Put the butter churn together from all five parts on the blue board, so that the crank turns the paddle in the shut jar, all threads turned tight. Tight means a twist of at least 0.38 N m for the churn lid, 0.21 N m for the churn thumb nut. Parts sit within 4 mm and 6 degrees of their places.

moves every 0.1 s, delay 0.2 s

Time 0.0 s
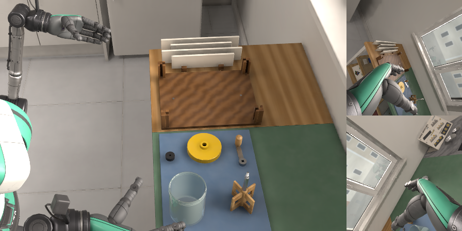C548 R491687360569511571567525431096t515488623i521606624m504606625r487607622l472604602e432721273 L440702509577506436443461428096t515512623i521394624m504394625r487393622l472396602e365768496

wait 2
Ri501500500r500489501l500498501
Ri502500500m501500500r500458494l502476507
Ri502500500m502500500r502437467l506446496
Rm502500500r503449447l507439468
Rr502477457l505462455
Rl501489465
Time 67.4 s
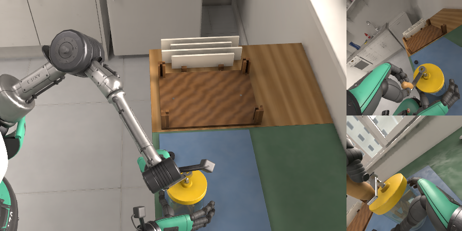C548 R507770413526528592596500473096t515476616i521618617m504618618r487618615l472615595e435757299 L491736408502600507519506402013t516468624i524440625m506440625r490457556l478458551e445661440

hold
Lt500492498
Li499503499
hold
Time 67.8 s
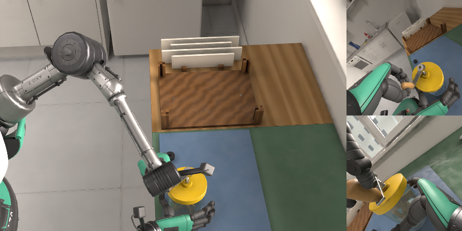C548 R507771413526528592596500473096t515476616i521618617m504618618r487618615l472615595e435757299 L491739408502600507519506402014t516469624i524440625m506439625r490457556l478458551e446662440

hold
hold
hold
L500496500
L500491500
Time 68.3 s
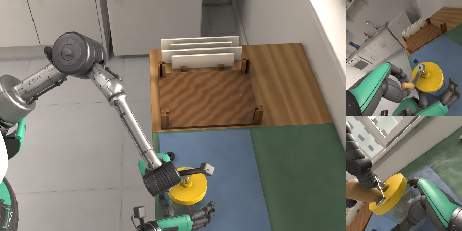C548 R507771413526528592596500473096t515476616i521618617m504618618r487618615l472615595e435757299 L491739408502600507519506402014t516469624i524440625m506440625r490457556l478458551e446662440

L500486500
L500484500e495491498
L500485500
L499488500
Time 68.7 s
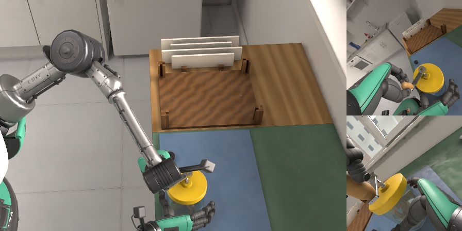C548 R507771413526528592596500473096t515476616i521618617m504618618r487618615l472615595e435757299 L491735408502600506519506402014t516469624i524440625m506440625r490457556l478458551e445661440

L499493500
Lt500490497i499504499
Lt500488496m499506497
Li499505498
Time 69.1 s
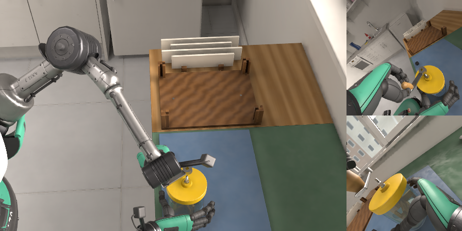C548 R507771413526528592596500473096t515476616i521618617m504618618r487618615l472615595e435757299 L491731408502600506519506402014t516469624i524440625m506440625r490457556l478458551e443659440

hold
hold
hold
L500499500500500501500
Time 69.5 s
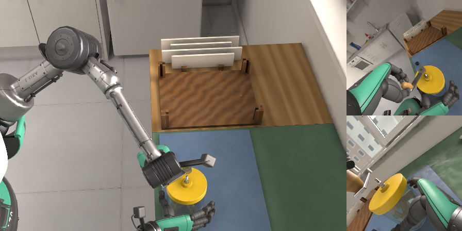C548 R507771413526528592596500473096t515476616i521618617m504618618r487618615l472615595e435757299 L491731408502600506519506402013t516468624i523440625m505440625r490457556l478458551e443659440

L501498500499501503500
L501498501498502505500
L501498501498502506500
L501498501498502506500
L501499500497503506500
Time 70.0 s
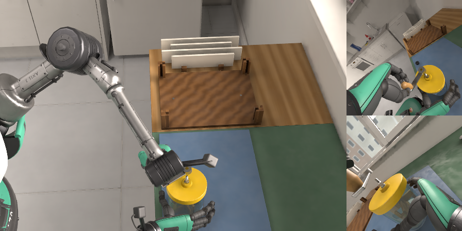C548 R507771413526528592596500473096t515476616i521618617m504618618r487618615l472615595e435757299 L491731408498600505518505402013t516468624i523440625m505440625r490457556l478458551e444659440

L501499500498502505500
L501500500499501504500
Lt499489497
hold
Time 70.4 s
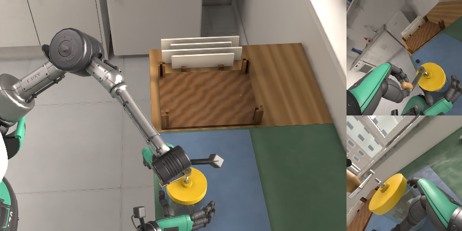C548 R507771413526528592596500473096t515476616i521618617m504618618r487618615l472615595e435757299 L491731409490599502514503401013t516468624i523440625m505440625r490457556l478458551e445661441

hold
hold
hold
hold
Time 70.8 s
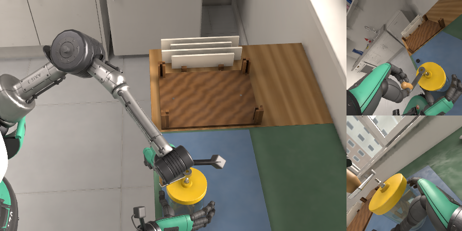C548 R507771413526528592596500473096t515476616i521618617m504618618r487618615l472615595e435757299 L492731408488599502514503401013t515468624i523441625m505439625r490457556l478458551e445661441

hold
L500502499500499501500
L501505499500497502500
L501506499
L501505500
L500506500
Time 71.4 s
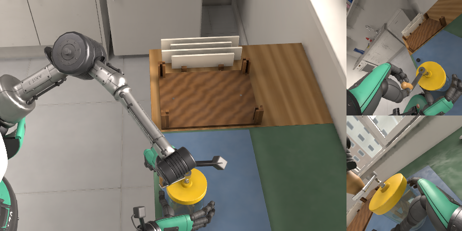C548 R507771413526528592596500473096t515476616i521618617m504618618r487618615l472615595e435757299 L492732408486599501517504401013t515468624i523441625m505439625r490457556l478458551e446662440

L499508500
L499510499
L500510499
L500508500
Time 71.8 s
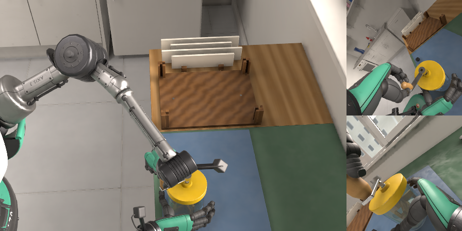C548 R507771413526528592596500473096t515476616i521618617m504618618r487618615l472615595e435757299 L492735408486599501517504401013t515468624i523441625m505439625r490457556l478458551e447664440

L500505501
hold
L499500500
Li500504499
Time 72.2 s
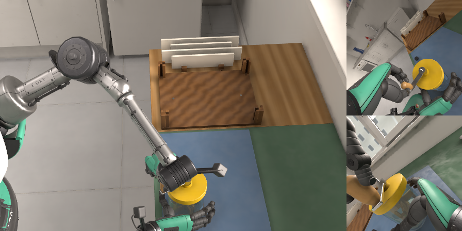C548 R507771413526528592596500473096t515476616i521618617m504618618r487618615l472615595e435757299 L492738408486599501517504401013t515468624i523441625m505439625r490457556l478458551e447665440

hold
hold
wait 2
R497497491t500495497i500504497m500505497r500505496l499504496 L500500500500499500500t500494499i499502500m500504499
R494494481 Lt500501500i499500500m500501500
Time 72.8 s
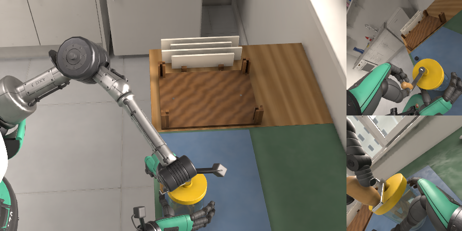C548 R507771413526528592596500473096t515476616i521618617m504618618r487618615l472615595e435757299 L492738408486599501517504401013t515468624i524441625m505439625r490457556l478458551e447666440

R490489469500501500500l499504496e493493469 Li500499500m500499500
R485483465500503500500m500501499e492491465 Lt500501500i500498500m500498500
R479473474498510501500l499503497 Lt500501500i501497500m500497500
R474465489496517502500 L500498500t500502500i500497500m500497500
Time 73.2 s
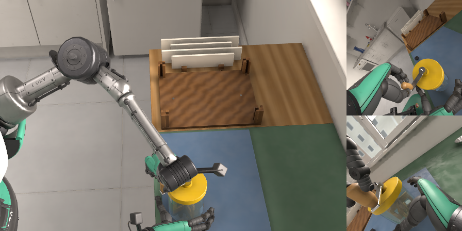C548 R505768406527528592596500472096t515471613i521622614m504623615r487623611l472616593e433756292 L492739408486599501517504402016t515470624i524440625m505439626r490457556l478458551e448666440

R470460502496522502500e498514528 L499488502499501500500t500508500i500490500m500492500r500502503l500501503
R470459508497524502500e501517546 L498479505499504499500t500513500i500486500m500487500r501503504
R471460511499524500500e501516558 L494479514498513499500i500487500r500502506l501502506
R472462511501524499500e500512562 L490487523497522498500m501493500r500501505l501501503e479483532
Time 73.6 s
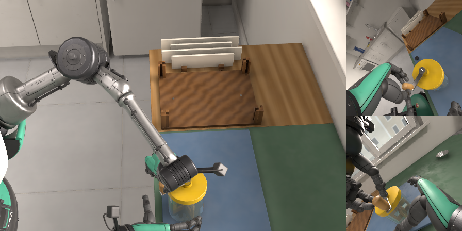C548 R496755398545532583588500452096t515471613i521622614m504623615r487623611l472618592e431757291 L492737408486599501517503402023t515473624i524435625m505434626r490458557l478459552e447665440

R477468510502520499500e500506554 L488496529497526498500l500500503e474486541
R483476508502515499500 L488502530497527498500r500500502l500500502e473493544
R491487504501508499500 L491507530497528498500r500500502e473500544
L495511529497528498500r500500502e473507544
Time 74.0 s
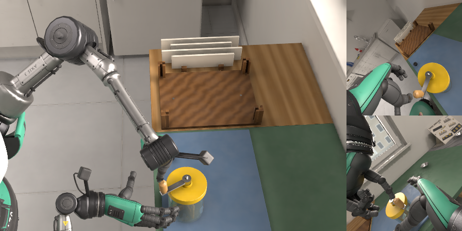C548 R486740401569532565569500427096t515471613i521622614m504623615r487623611l472618592e431762313 L489731416488599501491500400046t515483624i524423625m506422626r490460563l478460557e439659452

L498514528498528497500l501500501e475519546
R500499501500500500500 L500516528498528497500e475527546
L501516528498528498500e472534546
L501517529498528498500l500501501e468541544
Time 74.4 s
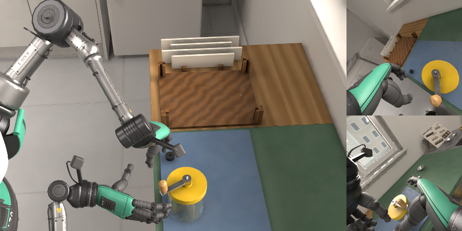C548 R483737402574531560563500423096t515471613i521622614m504623615r487623611l472618592e431762319 L486736428491600500452496412047t515484624i524422625m506422626r490460565l478460558e428662470

L502518528498527497500e464547541
L503518528499527497500e462547534
L505519526499528497500e462539525
L508520525499528497500e465532518
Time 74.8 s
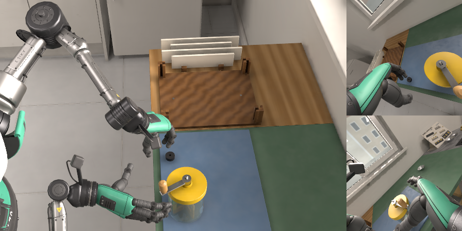C548 R483737402574531560563500423096t515471613i521622614m504623615r487623611l472618592e431762319 L486743439493600500422495438047t515484624i524422625m506422626r490460566l479461560e415678488

L509522523499528497500e469527513
R500500499 L510523522499528498500
L511522522499528498500
L511521521499526498500
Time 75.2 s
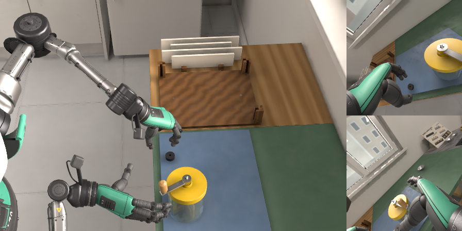C548 R483737402574531560563500423096t515471613i521622614m504623615r487623611l472618592e431762319 L489752449497600501403497474047t515484624i524422625m506422626r490460566l478461560e401692496

L509518518499522497500
L506513513499517498500
L504507507499509499500
hold
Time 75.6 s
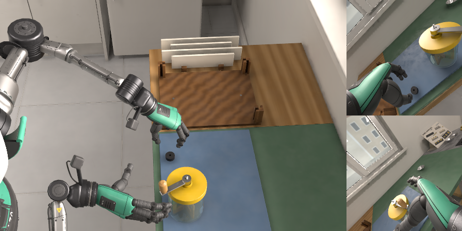C548 R483737402574531560563500423096t515471613i521622614m504623615r487623611l472618592e431762319 L493760457499600501401499511047t515484624i524422625m506422626r490460566l478461560e395697498

hold
L500499500
hold
hold
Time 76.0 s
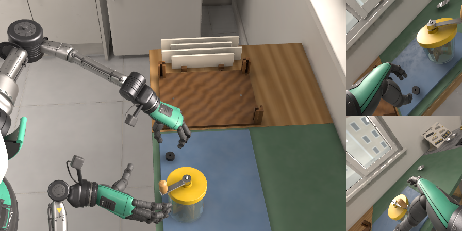C548 R483737402574531560563500422096t515471613i521622614m504623615r487623611l472618592e431762319 L494762459500600500402500519047t515484624i524422625m506422626r490460566l478461560e395698498

hold
Ri501499500
Rt500504503i501496504m500497502r500491504l500501499
Rt501509507i502492507m501492506r500456505l501480512
Rt500513508i502486509m502487508r501425481l504442509
Rt500513507i502489506m502487508r502432456l507425482
Ri501491504m501491505r501464453l505447458
Rr501492475l502479461
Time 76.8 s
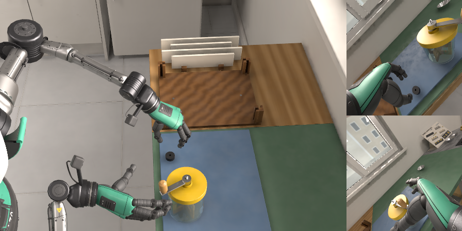C548 R483737402574531560563500422096t516479619i523614620m505616620r489576614l473592605e431762319 L494762459500600500402500519047t515484624i524422625m506422626r490460566l478461560e395698498

Ri500498501r501499492l501498481
Rr500500498l501500494
Rr500500498
Rt500507502i500498501m500497500r500500498 L500500500
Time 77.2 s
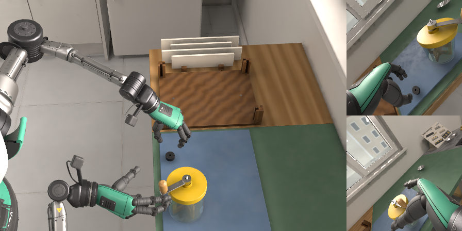C548 R483737402574531560563500422096t515487623i524606624m506607625r490541569l478539562e431762319 L494762459500600500402500519047t515484624i524422625m506422626r490460566l478461560e395698498

R503502500t500512501i500492501m500492500l500500499 L499506500
R508504501t500512501i500489501m500488500 L499513501
R511505503t499511500i500488500m500488500 L499520501
R511505506t499511500i500489500m500488500 L500522501
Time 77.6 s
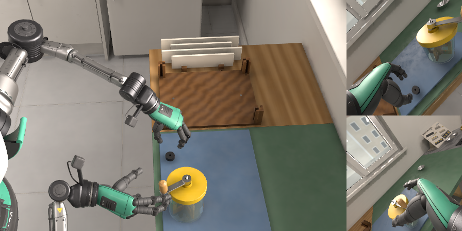C548 R484737402574531560563500423089t516497625i524600626m506601625r490540566l478539560e431762319 L494764459500600500402500519047t515484624i524422625m506422626r490460566l478461560e395698498

R511504508t500512500i500488500m500488500 L500521500
R510504508t500512500i500488500m500488500 L499518500
R506502505t500511500i500488500m500488500 L499516501
Rt500510500i500488500m500488500 L500514500
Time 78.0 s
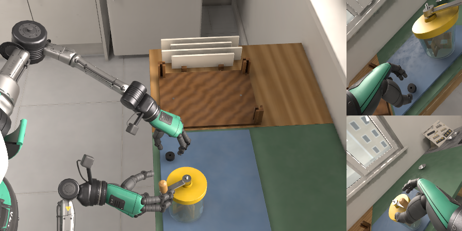C548 R489740405574531560563500422060t515510625i524585625m506585625r490540566l478539560e431762320 L494772459500600500402500519047t515484624i524422625m506422626r490460566l478461560e396698498

Rt500501500i500498500m500498500 L500513500
Rt501512498i500493499m500494499r500500498l501500498 L500512499e502506499
Rt500501500i500498500m500497500r501500500l501500500 L499508500
Rt500507499i500495499m500495499r500500499
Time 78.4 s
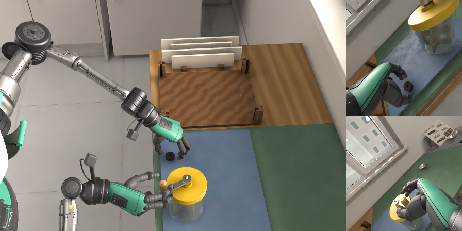C548 R490740406574531560563500422041t515519625i524574625m506575625r490540566l478539559e432761321 L494778459500600500402500519047t515484624i524422625m506422626r490460566l478461560e398699497

Rt501516496i499491498m500491497r500500498l500500498
Rt500499500i500501500m500500501r500500501l500500501 L500500500
Rm500503501l500500501
Rt499488502m500505502r500500502
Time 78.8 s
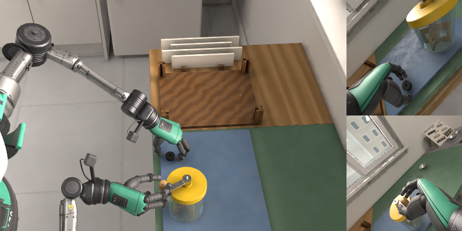C548 R490740406574531560563500423019t516532622i523566624m506567623r490540564l479539558e432761321 L494780459500600500402500519047t515484624i524422625m506422626r490460566l478461560e398701497

Rt500495501m500502500
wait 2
Lt500495500i500505500m500506500
L500499499500501500500
Lt500495500i500505500m500506500
